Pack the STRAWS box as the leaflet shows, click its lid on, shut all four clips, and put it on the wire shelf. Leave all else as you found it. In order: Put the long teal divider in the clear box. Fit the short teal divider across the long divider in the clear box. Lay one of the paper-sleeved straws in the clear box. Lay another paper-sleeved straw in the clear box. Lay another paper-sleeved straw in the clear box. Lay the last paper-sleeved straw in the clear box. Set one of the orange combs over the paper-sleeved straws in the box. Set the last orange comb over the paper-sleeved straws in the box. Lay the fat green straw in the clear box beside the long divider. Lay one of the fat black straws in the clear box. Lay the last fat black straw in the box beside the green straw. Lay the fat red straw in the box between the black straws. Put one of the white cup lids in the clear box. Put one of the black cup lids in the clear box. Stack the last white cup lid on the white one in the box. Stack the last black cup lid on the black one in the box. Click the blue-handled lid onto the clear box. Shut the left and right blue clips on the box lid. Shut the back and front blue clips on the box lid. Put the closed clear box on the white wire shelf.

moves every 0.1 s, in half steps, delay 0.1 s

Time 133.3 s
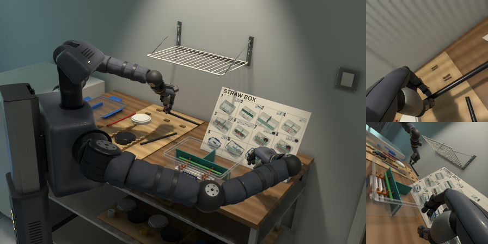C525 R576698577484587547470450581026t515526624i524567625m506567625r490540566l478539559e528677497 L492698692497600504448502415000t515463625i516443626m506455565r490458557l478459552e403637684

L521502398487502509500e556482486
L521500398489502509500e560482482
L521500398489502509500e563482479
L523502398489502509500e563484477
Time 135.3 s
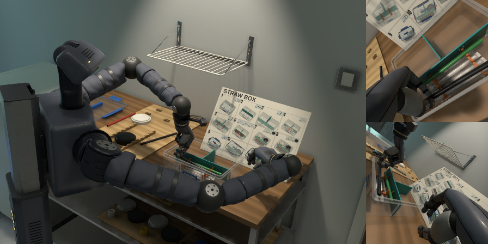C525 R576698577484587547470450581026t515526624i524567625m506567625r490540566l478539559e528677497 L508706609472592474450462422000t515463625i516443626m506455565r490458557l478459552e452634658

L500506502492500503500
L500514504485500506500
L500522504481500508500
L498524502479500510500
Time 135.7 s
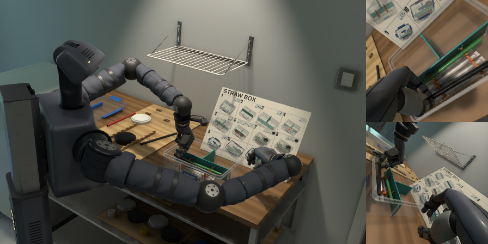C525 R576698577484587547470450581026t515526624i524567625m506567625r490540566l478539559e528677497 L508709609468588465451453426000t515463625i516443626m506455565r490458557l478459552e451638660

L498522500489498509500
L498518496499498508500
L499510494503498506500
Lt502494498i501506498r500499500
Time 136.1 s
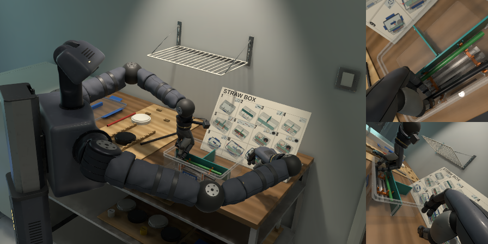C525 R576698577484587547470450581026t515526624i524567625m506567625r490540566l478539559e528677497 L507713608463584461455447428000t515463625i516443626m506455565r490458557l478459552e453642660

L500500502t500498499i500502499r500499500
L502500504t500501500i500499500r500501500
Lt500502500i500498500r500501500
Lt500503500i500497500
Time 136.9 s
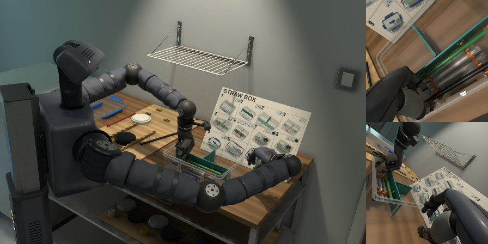C525 R576698577484587547470450581026t515526624i524567625m506567625r490540566l478539559e528677497 L507713609463584461456447427006t515468624i515437626m507456566r490459558l478459553e453642660

L504488504i500500499m500499504
L507476509t500502500m500499503r500500502l500500503
L505464507t500501500r500500502l501500502
L501456506500502498500t500498500i500501500m500501503r500500503l501500502e492472499
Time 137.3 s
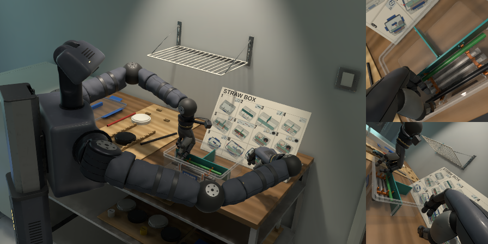C525 R576698577484587547470450581026t515526624i524567625m506567625r490540566l478539559e528677497 L509709610463584461456447427008t515469625i515437625m507456571r490460564l478461558e452640660

L498452518501512494500t501493499i501505499m500501501r500500501l501500500
L495456532499522488500t500498500i500502500m500501502r500500501l500500501
L492470535500528484500t500496499i500503499
L492486535500532484500t499502500i499499500
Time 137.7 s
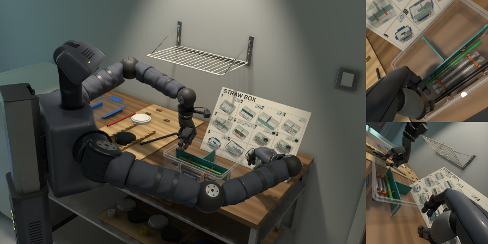C525 R576698577484587547471450581026t515526624i524567625m506567625r490540566l478539559e528677497 L508700614464587466444451433002t516466624i516440625m507457573r490460565l479461559e446635664

L494494538500532484500
L494496542500532484500i500498501
L491496547500532482500
L490498553498532482500
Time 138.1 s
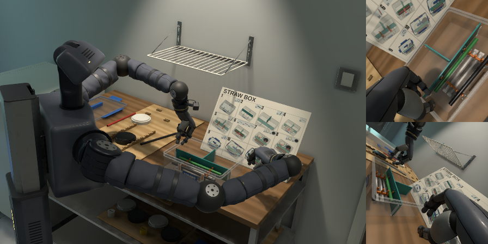C525 R577698577484587547471450581026t515526624i524567625m506567625r490540566l478539559e528677497 L507698624468591474424459450004t515467624i516439625m507457574r490460566l478461560e436638673

L490498555498530484500e440510536
L490498557500530484500
L490498555500532482500
L490500555500532482500
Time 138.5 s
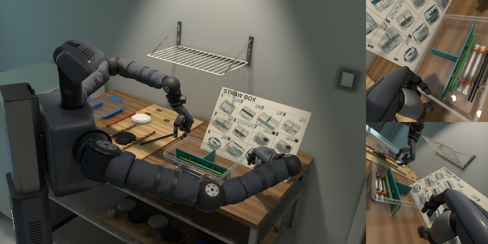C525 R576698577484587547470450581026t515526624i524567625m506567625r490540566l478539559e528677497 L505698636475595480410469470005t515467624i516438626m507457574r490460566l478461560e423641680

L490500557500532484500
L490500557500532484500
L490498557500530482500
L488500557500530482500
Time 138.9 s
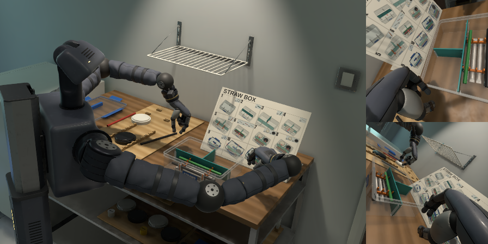C525 R576698577484587547471450581026t515526624i524567625m506567625r490540566l478539559e528677497 L504698649483597485402482493005t515467624i516438626m507457574r490460566l478461560e411647685

L488500557500532484500
L490500557500532484500
L490500557500532482500
L490500557500532482500
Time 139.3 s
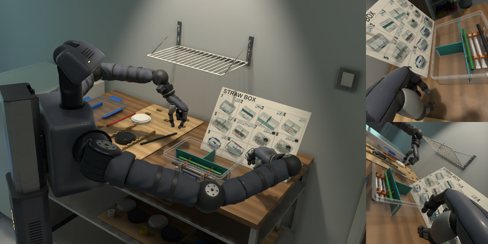C525 R576698577484587547471450581026t515526624i524567625m506567625r490540566l478539559e528677497 L502698661492599487402495517005t515467624i516438626m507457574r490460566l478461560e402652687

L490502555500532484500e482514502
L490504551500532484500
L491508547500532482500
L491512543500534484500
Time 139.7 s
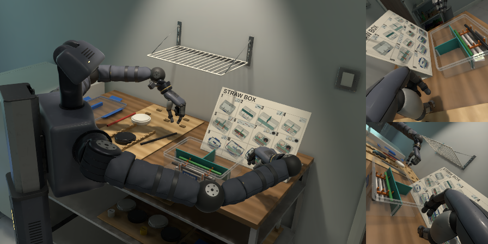C525 R576698577484587547470450581026t515526624i524567625m506567625r490540566l478539559e528677497 L500699673502599487409507540005t515467624i516438626m507457574r490460566l478461560e399657687

L492516537501532486500
L495522532505532490500
L497528526510532499500
L500532520515530508500
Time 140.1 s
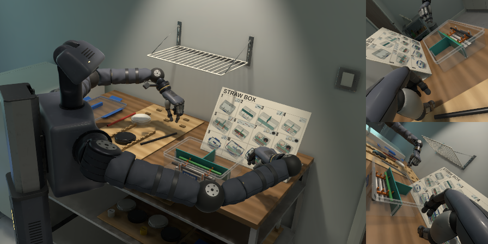C525 R576698577484587547470450581026t515526624i524567625m506567625r490540566l478539559e528677497 L499703681508599488422513561005t515467624i516438626m507457574r490460566l478461560e403661687

L501536512517528510500
L499538506515524508500
L498534502512516505500
L498526502506508503500e514500500
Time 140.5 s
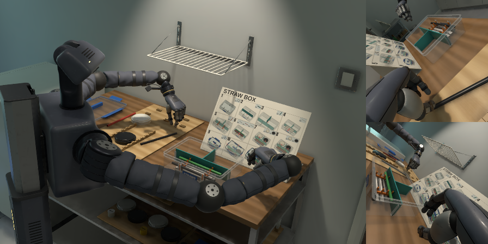C525 R577698577484587547471450581026t515526624i524567625m506567625r490540566l478539559e528677497 L499711684501600498435502576005t515467624i516438626m507457574r490460566l478461560e410662685

L500514500502504502500
hold
hold
hold
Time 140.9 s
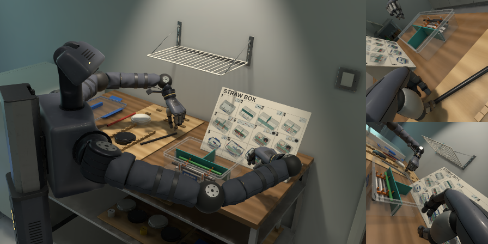C525 R576698577484587547470450581026t515526624i524567625m506567625r490540566l478539559e528677497 L499714684499600500437500578005t515467624i516438626m507457574r490460566l478461560e411662685

L498512500
L498524502500500498500
L498528502
L498526500
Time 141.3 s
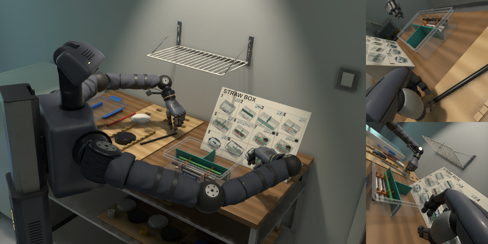C525 R576698577484587547471450581026t515526624i524567625m506567625r490540566l478539559e528677497 L498718684500600500437500578005t515467624i516438626m507457574r490460566l478461560e410664685

L500522500
L500518500
L500510500
L500504500
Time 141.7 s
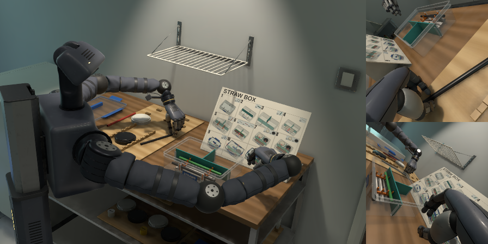C525 R576698577484587547470450581026t515526624i524567625m506567625r490540566l478539559e528677497 L498721684500600500437500578005t515467624i516439625m507457574r490460566l478461560e410665685

Lt500496500i500504500
Li500505500
Lt500496500i500505500
Lt500496500i501507500
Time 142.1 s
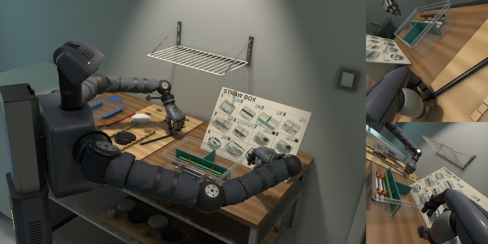C525 R576698577484587547470450581026t515526624i524567625m506567625r490540566l478539559e528677497 L498721684501600500437501578000t515464624i516441626m507457574r490460566l478461560e410665685

Lt500498500i501507499
Li501505498
Lt501494498i502509497m500500498r500500498l501500498
Lt501493497m500500497r500500497
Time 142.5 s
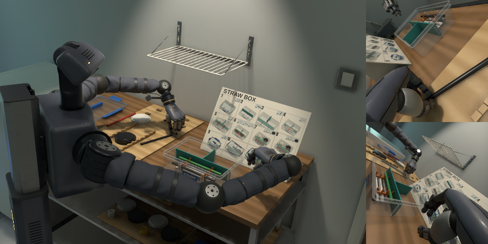C525 R576698577484587547471450581026t515526624i524567625m506567625r490540566l478539559e528677497 L498721684501600500437501578000t515464625i516442626m507457574r490460566l479461559e410665685

Lt501492497i501509497m500500497l501500497
L498504502i501510497m500500497r500500497l501500497
Lm500500497r500500497
Lm500500497l500500498
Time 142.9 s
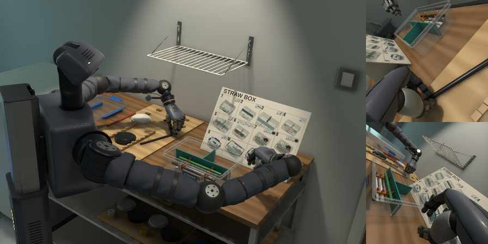C525 R576698577484587547470450581026t515526624i524567625m506567625r490540566l478539559e528677497 L498721684501600500437501578000t515463624i516443626m507457570r490460562l479461556e410665685

Lm500500497r500500497l500500498
hold
L498500502t501493498m500500497r500499498l500499498
L498498502
L500494502
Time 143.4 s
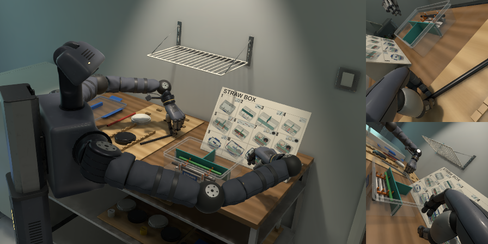C525 R576698577484587547470450581026t515526624i524567625m506567625r490540566l478539559e528677497 L498721684500600500437500578000t515463624i516443626m507457566r490460559l479460553e410665685

L500488500500498500500m500499499r500499499l500499499
L500476498500494498500
L500466500500490496500
L498456498497482494500
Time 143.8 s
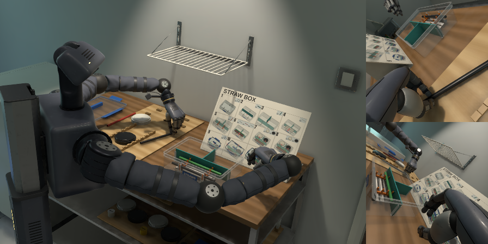C525 R576698577484587547470450581026t515526624i524567625m506567625r490540566l478539559e528677497 L498717684501600500435501576000t515463624i516444626m507456565r490459558l478459552e408664686

L496450496493472491500e461478508
L499450490493466491500
L500454484493466491500
L503460476495466491500
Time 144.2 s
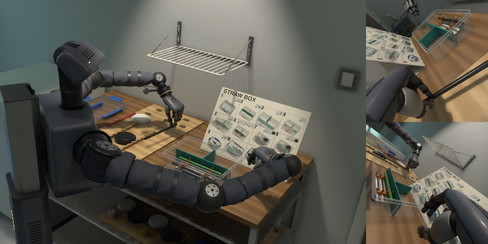C525 R576698577484587547470450581026t515526624i524567625m506567625r490540566l478539559e528677497 L498706682509600496419509558000t515463624i516444626m507456565r490459558l478459552e399659687

L505466470497464494500
L506472462498464498500
L507478454500464500500
L510486447502462502500
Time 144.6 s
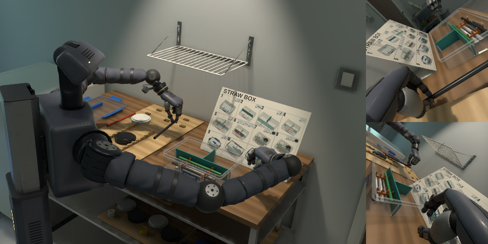C525 R576698577484587547470450581026t515526624i524567625m506567625r490540566l478539559e528677497 L500699674512599498407512534000t515463624i516444626m507456565r490459558l478459552e393656687

L510492443500462504500
L513496437500462504500
L513498435500462504500
L513500433500462504500e545482497
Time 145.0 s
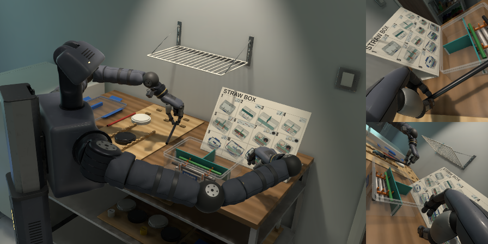C525 R576698577484587547470450581026t515526624i524567625m506567625r490540566l478539559e528677497 L502699661509600502401509506000t515463624i516444626m507456565r490459558l478459552e397653687

L513500435502462502500e551480495
L513500435502462502500
L513498435502462502500
L513498435500462502500
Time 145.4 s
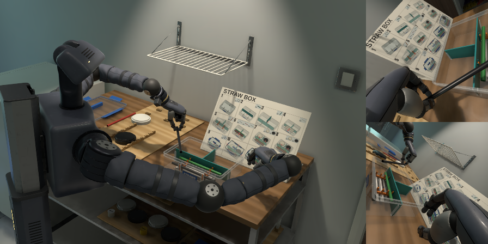C525 R576698577484587547470450581026t515526624i524567625m506567625r490540566l478539559e528677497 L505698647506600505403507478000t515463624i516444626m507456565r490459558l478459552e411649685

L513500433500462504500
L513502433502464504500
L513500435502464504500e593480458
L511502437500462504500
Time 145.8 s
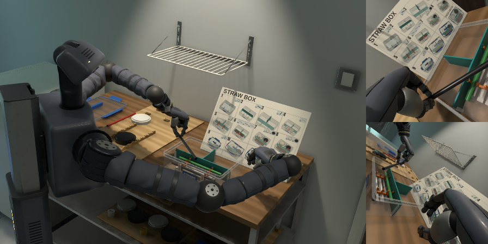C525 R576698577484587547470450582026t515526624i524567625m506567625r490540566l478539559e528677497 L507698632502600507413505452000t515463624i516444626m507456565r490459558l478459552e430646678

L510502441502462504500
L512504449502462504500
L509508453502464504500
L509516455502466502500e562492444
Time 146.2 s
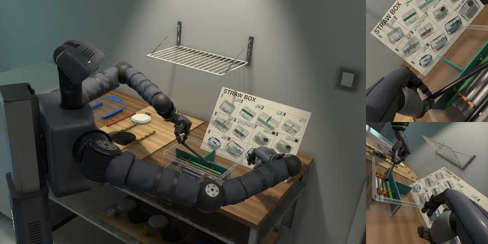C525 R576698577484587547470450582026t515526624i524567625m506567625r490540566l478539559e528677497 L509699622498600507428504431000t515463624i516444626m507456565r490459558l478459552e447645666

L509524457500470502500e555480442
L505528470500480502500e535480459
L501526490500488502500e516484478
L500516500e505486490
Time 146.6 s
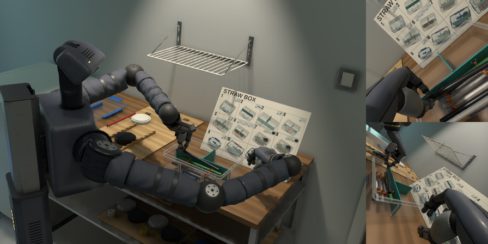C525 R577698577484587547470450581026t515526624i524567625m506567625r490540566l478539559e528677497 L510705614495600507443503418000t515463624i516444626m507456565r490459558l478459552e455642657

hold
hold
hold
L498516500500498496500
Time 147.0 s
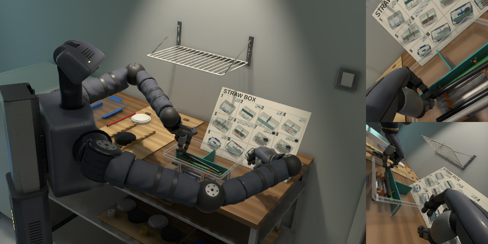C525 R576698577484587547470450581026t515526624i524567625m506567625r490540566l478539559e528677497 L510706614495600507443503418000t515463624i516444626m507456565r490459558l478459552e455641656

L498534502499494494500
L498534500500496500500
L500522500504498504500
L502510500506500505500
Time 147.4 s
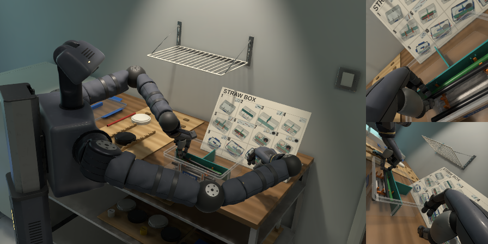C525 R576698577484587547470450582026t515526624i524567625m506567625r490540566l478539559e528677497 L510712614495600508445504416000t515463624i516444626m507456565r490459558l478459552e457644656

Lt501494499i501506498r500499500
Lt500498499i500502499
Lt500501500i500499500r500501500
Lt500502500i500498500r500501500
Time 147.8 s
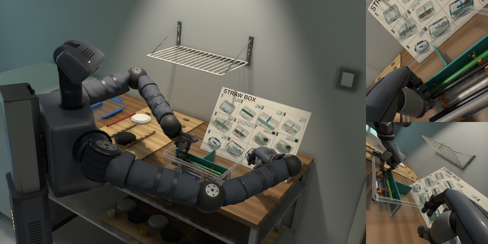C525 R576698577484587547470450581026t515526624i524567625m506567625r490540566l478539559e528677497 L510712614494599509445504416000t515464624i516443626m507456565r490458558l478459552e458645655

Lt500503500i500497500
Lt500504500i499496500
Lt500505500i499494500m500501503r500500502l500501503
Lt500502500i499496500m500502504r500501506
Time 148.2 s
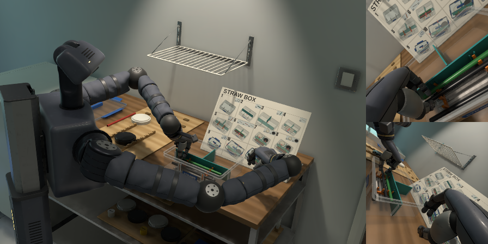C525 R576698577484587547470450581026t515526624i524567625m506567625r490540566l478539559e528677497 L510712614494599509445504417005t515468624i515440626m507456565r490459558l478459552e458645655

Lm500502505
Li500500499m500502504l501502503
Lm500500502r500500502l501502503
Lm499500502r500500502
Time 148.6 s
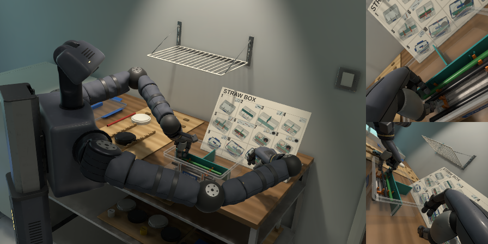C525 R576698577484587547470450581026t515526624i524567625m506567625r490540566l478539559e528677497 L510712614494599509445504417006t515469624i515437625m507458570r490460564l479461556e458645655

Lm499500502l500500502
Lm500500502r500500502
Lm500499502
L498498498l500499501
L500486498
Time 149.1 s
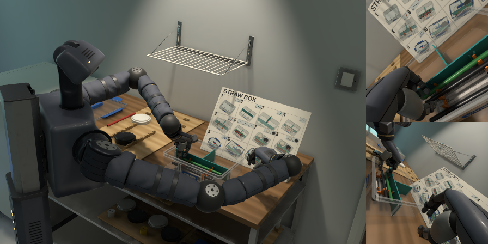C525 R576698577484587547470450581026t515526624i524567625m506567625r490540566l478539559e528677497 L510712614494599509445504416007t515469624i515437625m506457573r491460566l479462559e458645655

L502472498m500499501
L500460500
L498454504500502500500t500499500i500502500
L485454525498510500500t501496499i501503499m500500499r500500499
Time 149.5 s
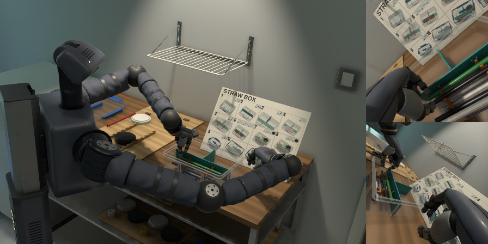C525 R576698577484587547471450581026t515526624i524567625m506567625r490540566l478539559e528677497 L510704614494599509445504417007t515469624i515437625m506457574r491460566l479461559e456641655

L471458549498522500500t500499500i500502500m499500500e438468556
L460472572498530500500t500497499i500502499e411478575
L453488585498534502500t500494499i500504499m500500497r500500497l500500498e393496583
L448496591498534502500t500501501i500499501m500500501r500500501l501500500e379508579
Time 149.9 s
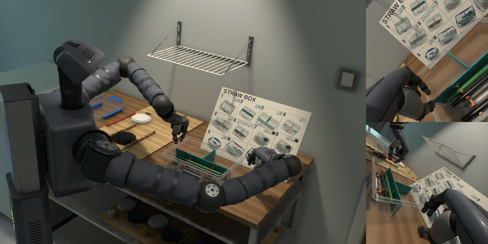C525 R576698577484587547470450581026t515526624i524567625m506567625r490540566l478539559e528677497 L501698631496600509426503432000t515464623i516441624m506457572r491460564l479461558e438637671

L448498593498532502500t500499500i500501500m501500500r499500500e370516570
L448500593496530500500t500504501i500497501m500500502r499500502l500500501e361524559
L448500593496530500500l500500501e356524545
L448500593498532500500
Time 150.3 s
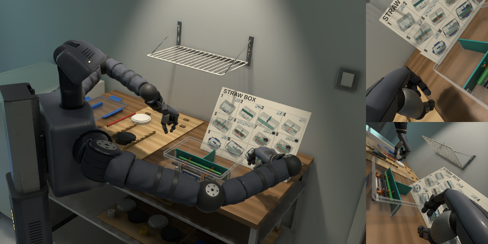C525 R576698577484587547470450581026t515526624i524567625m506567625r490540566l478539559e528677497 L490698652497600507413501451004t515467624i516439625m506457574r490460566l479461560e408641684

L448498593498532502500
L448498593498532502500
L448498595498532500500
L448500595498532500500
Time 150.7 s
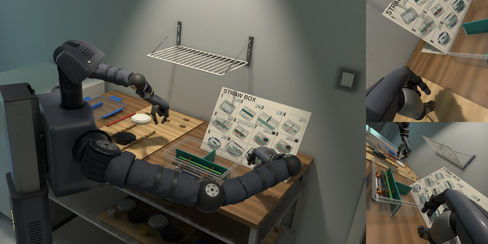C525 R576698577484587547471450581026t515526624i524567625m506567625r490540566l478539559e528677497 L480698670498600506404500471005t515467624i516439625m506457574r490460566l479461560e381649686

L448500595500532500500
L448500593500532500500
L448500593498532502500
L448500595498532502500
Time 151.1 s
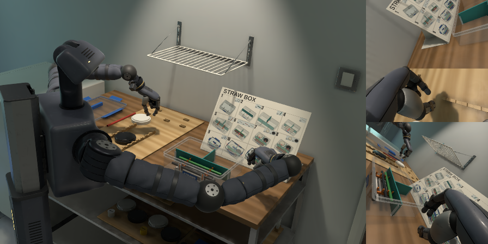C525 R576698577484587547470450581026t515526624i524567625m506567625r490540566l478539559e528677497 L469698691499600505400500494005t515467624i516439625m506457574r490460566l479461560e366654683

L448500595500532502500
L450500593500532500500
L450500593498532500500
L448500593498534502500
